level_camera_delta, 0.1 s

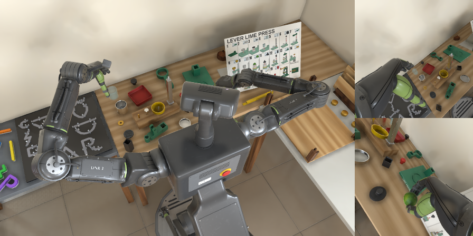R 194 1233 969, 0 100 1, -75 -1 66, 35, tips 16 21 124, 23 72 125, 6 71 125, -11 43 56, -22 42 51. L -296 897 772, 26 97 4, 15 0 -99, 96, tips 15 12 123, 21 -106 124, 4 -106 125, -13 -107 122, -28 -104 102. Base. Camera 1309, -2 83 56, 100 3 0

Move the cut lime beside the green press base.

R509535489500490500486t502520495i499490498m500492498r500500500l500500500 L500500500 B500500500
